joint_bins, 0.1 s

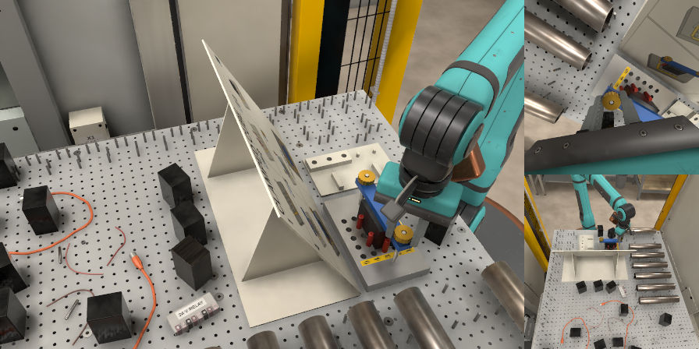R joints -17 -22 121 0 82 168, 410 109 99, 0 0 -100, 49 -87 0, 29. Base. Camera 857 377 726, -38 -58 -72, -83 55 0

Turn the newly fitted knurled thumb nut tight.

128 128 128 128 128 87 102 128 128 128
